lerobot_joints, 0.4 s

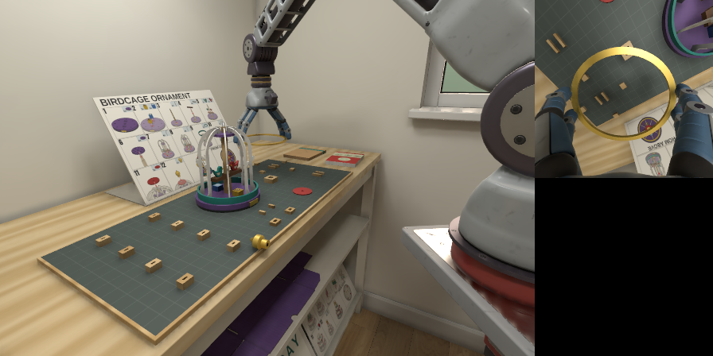R joints 61 43 79 0 58 -84, 611 -580 928, 0 -1 -100, 92 39 0, 126, tips 19 -79 143, 18 78 144, -18 78 144, -18 -79 143. Torso joints 378. Base. Camera 641 311 1105, -4 -94 -33, -100 5 -2
{"j1.pos": 61.3, "j2.pos": 42.9, "j3.pos": 78.5, "j4.pos": -0.1, "j5.pos": 58.3, "j6.pos": -84.2, "grip.pos": 100, "thumb_x.pos": 18.7, "thumb_y.pos": -79.0, "thumb_z.pos": 143.2, "index_x.pos": 18.4, "index_y.pos": 78.3, "index_z.pos": 144.5, "middle_x.pos": -18.4, "middle_y.pos": 78.4, "middle_z.pos": 143.8, "ring_x.pos": -18.4, "ring_y.pos": -79.3, "ring_z.pos": 143.4, "t1.pos": 378.0, "forward.pos": 0.0, "left.pos": 0.0, "turn_left.pos": 0.0}

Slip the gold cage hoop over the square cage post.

{"j1.pos": 55.3, "j2.pos": 33.4, "j3.pos": 82.4, "j4.pos": 0.0, "j5.pos": 64.6, "j6.pos": -91.6, "grip.pos": 100, "thumb_x.pos": 18.7, "thumb_y.pos": -74.3, "thumb_z.pos": 145.0, "index_x.pos": 18.4, "index_y.pos": 70.3, "index_z.pos": 147.5, "middle_x.pos": -18.4, "middle_y.pos": 70.3, "middle_z.pos": 147.0, "ring_x.pos": -18.4, "ring_y.pos": -68.3, "ring_z.pos": 147.4, "t1.pos": 378.0, "forward.pos": 0.0, "left.pos": -0.1, "turn_left.pos": 0.0}
